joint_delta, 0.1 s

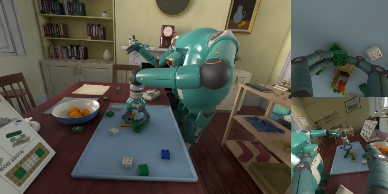R joints 18 49 19 115 130 -79 58, 352 -217 375, 8 99 -11, 95 -11 -28, 126, tips 0 -75 146, 12 74 147, -12 74 147. L joints 57 62 -62 103 73 -79 -126, 431 261 49, 1 -1 -100, 100 3 1, 26, tips 0 23 129, 12 -20 130, -12 -20 130. Torso joints 483. Base. Camera 526 843 427, -22 -90 -37, -98 21 5

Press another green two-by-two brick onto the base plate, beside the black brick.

L533444482468486488440485t500484491i500514494m500514494 B500500500
